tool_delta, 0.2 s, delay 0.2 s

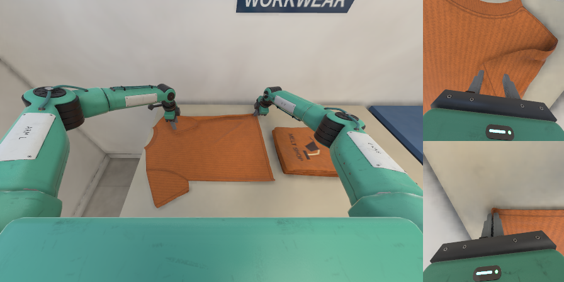R 292 639 706, -14 94 30, 0 30 -95, 2. L -213 602 578, 1 100 0, 1 0 100, 45. Base. Head 0 53. Camera 660, 0 80 60, 100 0 0

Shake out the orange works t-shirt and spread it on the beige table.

R500500501500500500498 L496498504500501500500 B500500500 E500500
